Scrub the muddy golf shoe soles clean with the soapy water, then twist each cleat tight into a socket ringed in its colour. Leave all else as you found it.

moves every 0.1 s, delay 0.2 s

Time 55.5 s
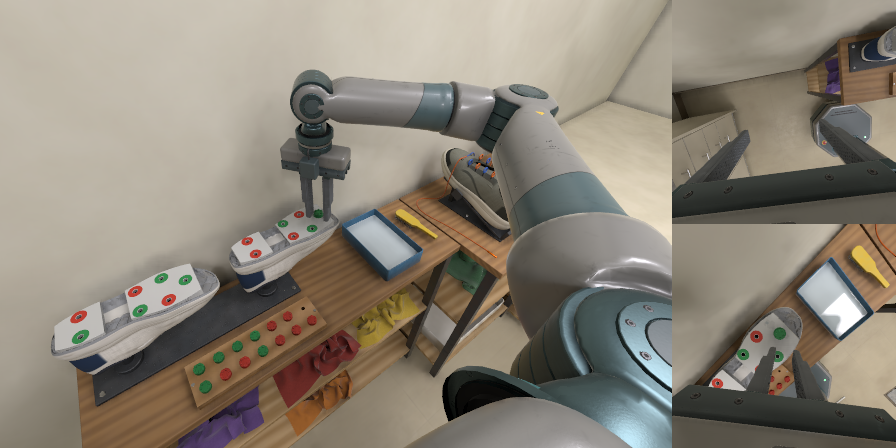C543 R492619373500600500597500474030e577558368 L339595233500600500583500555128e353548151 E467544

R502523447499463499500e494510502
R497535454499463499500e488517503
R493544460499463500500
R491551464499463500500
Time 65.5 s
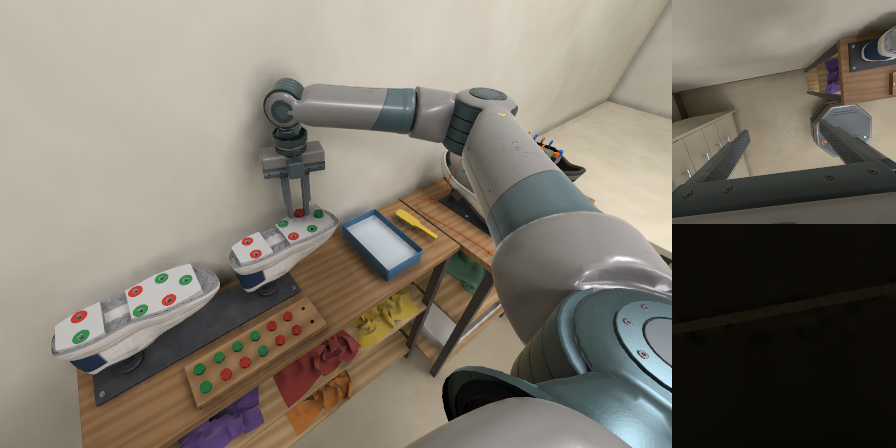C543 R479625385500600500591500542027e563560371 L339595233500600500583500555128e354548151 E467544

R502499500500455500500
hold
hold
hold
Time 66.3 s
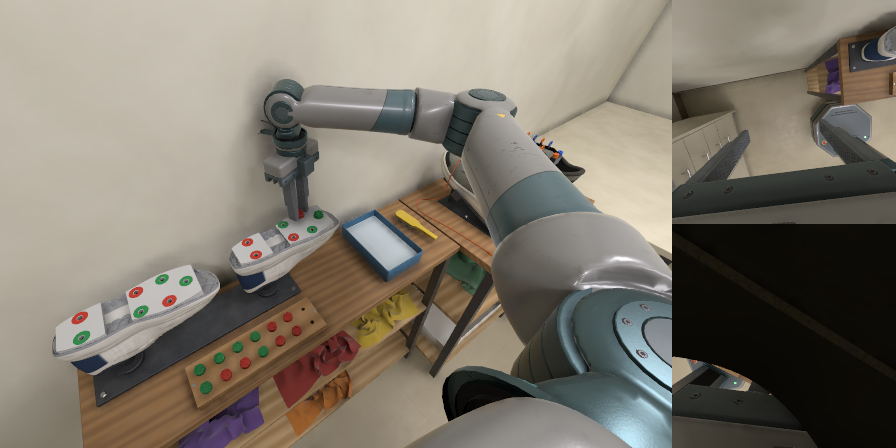C543 R479625385500600500553500585027e563561371 L339596233500600500583500555128e354548151 E467544

hold
hold
R501500499500512500500
R501500499500533500500e500500500
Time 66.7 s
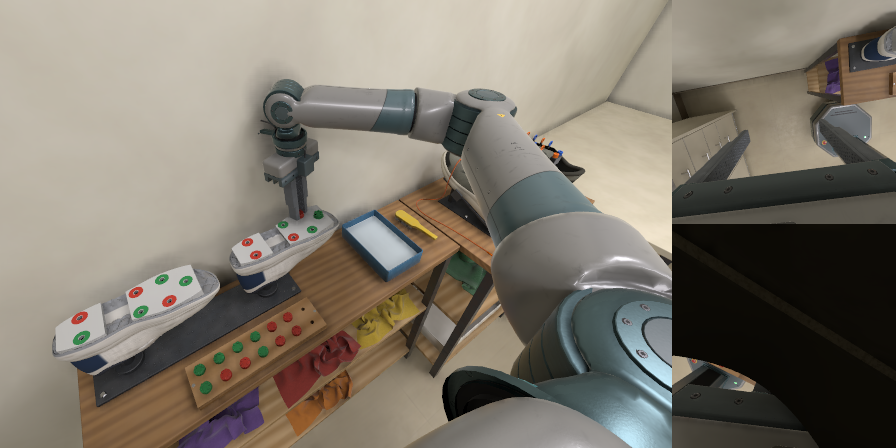C543 R479625385500600500553500585020e563561371 L339596233500600500583500555128e354548151 E467544

R501500499500552500500
R501500499500563500500
R501500499500554500500
R501500499500535500500
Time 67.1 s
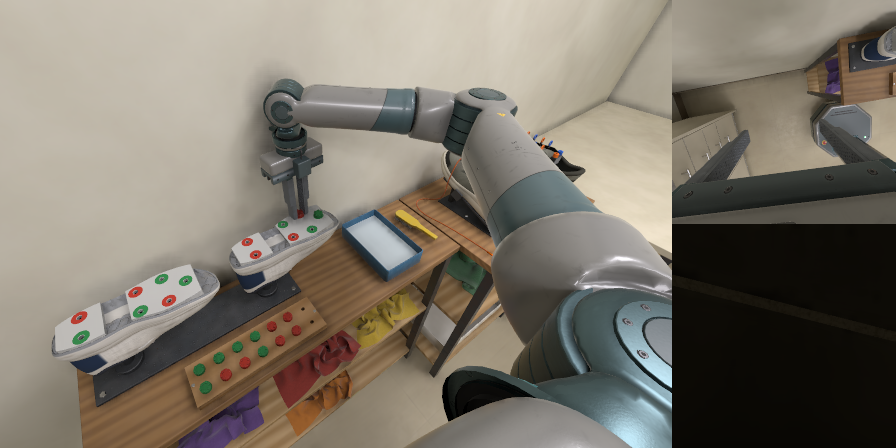C544 R479625385500600500587500550020e563560371 L339596233500600500583500555128e354548151 E467544

hold
hold
hold
hold
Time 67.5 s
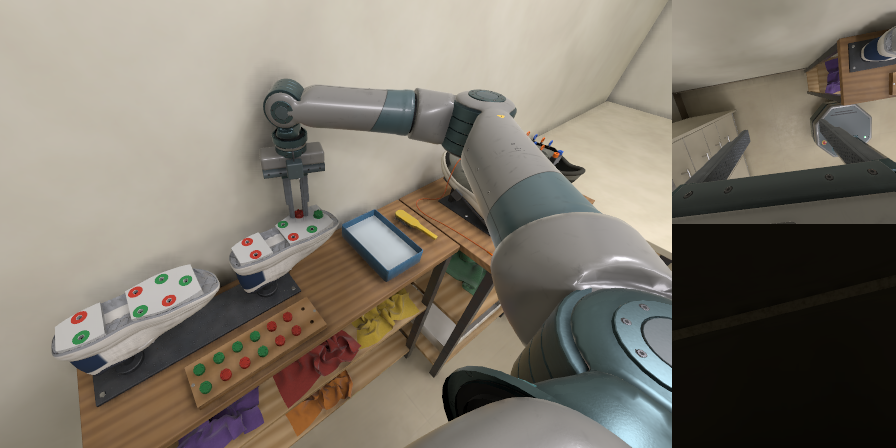C543 R479625385500600500598500522021e563561371 L339595233500600500583500555128e353548151 E467544

R501500500500500500510
Re499498500
Le499500502
hold
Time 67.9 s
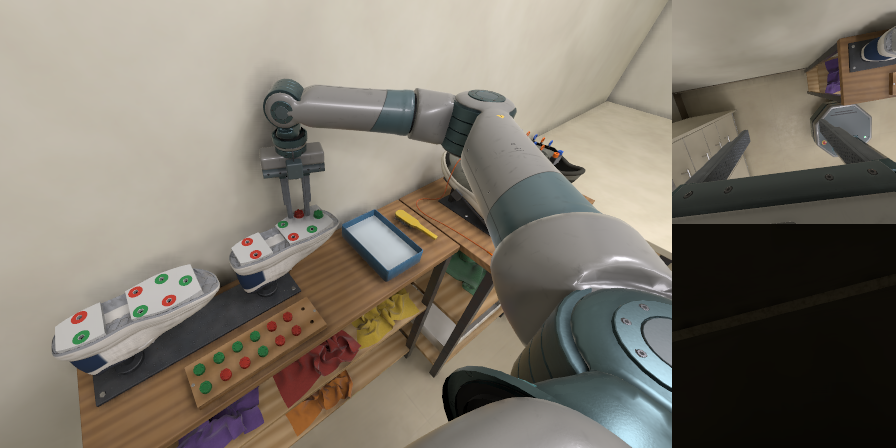C543 R479626385501600499598500522030e563561371 L339596233500600500583500555128e354548151 E467544

R501497498
R501485493501497501500e500491500 Le499499503
R500476484500494501500e500485501
R500478464500489500500
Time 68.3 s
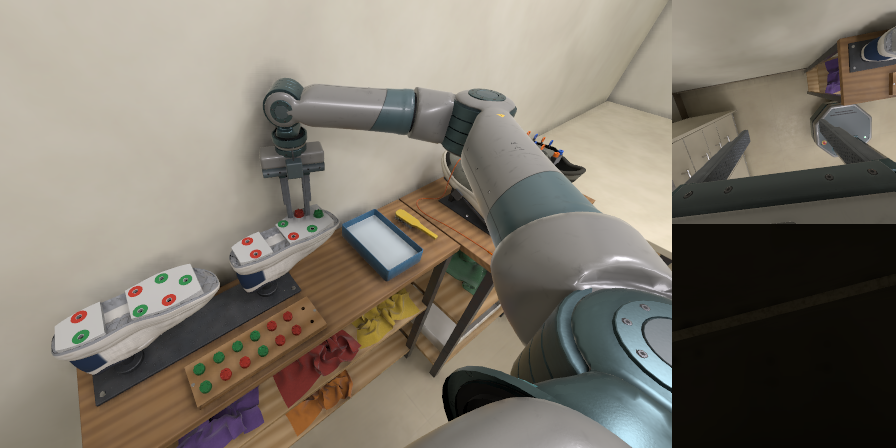C544 R479624384500600500597500523030e563560371 L339595233500600500583500555128e354548151 E467544

R498487443500486500500
R497496429500485500500
R497500424500484500500
R496504424499484500500
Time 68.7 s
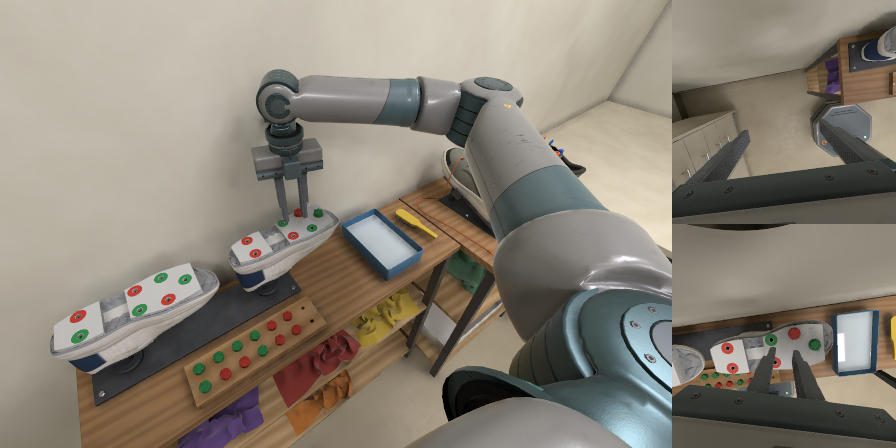C543 R478618369500600501593500536030e563556371 L339595233500600500583500555128e353548151 E467544

R494510425499484500500
R489523432499484500500
R484537439499483500500
R480548446499483500500e457528499
